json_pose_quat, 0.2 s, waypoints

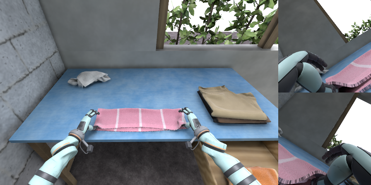R 602 -216 845, 68 35 -64, 68 1 73, 50, tips 12 9 105, 18 71 106, 3 71 105. L 587 213 845, 69 -34 -64, -68 -1 -73, 50, tips 12 -8 105, 18 -71 105, 4 -71 105. Base. Head 0 32. Camera 151 0 1377, 78 0 -63, 0 -100 0
{"right": {"position": [0.602, -0.216, 0.845], "rotation": [0.163, 0.588, 0.690, 0.389], "gripper": 0.050, "thumb": [0.012, 0.009, 0.105], "index": [0.018, 0.071, 0.106], "middle": [0.003, 0.071, 0.105]}, "left": {"position": [0.587, 0.213, 0.845], "rotation": [0.167, -0.591, 0.685, -0.391], "gripper": 0.050, "thumb": [0.012, -0.008, 0.105], "index": [0.018, -0.071, 0.105], "middle": [0.004, -0.071, 0.105]}, "base": [0.000, 0.000, 0.000], "head": [0.000, 0.551]}

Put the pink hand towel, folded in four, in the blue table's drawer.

{"right": {"gripper": 0.054, "thumb": [0.012, 0.006, 0.105], "index": [0.018, 0.073, 0.105], "middle": [0.003, 0.073, 0.105]}, "left": {"gripper": 0.054, "thumb": [0.012, -0.005, 0.104], "index": [0.018, -0.073, 0.105], "middle": [0.004, -0.073, 0.105]}}
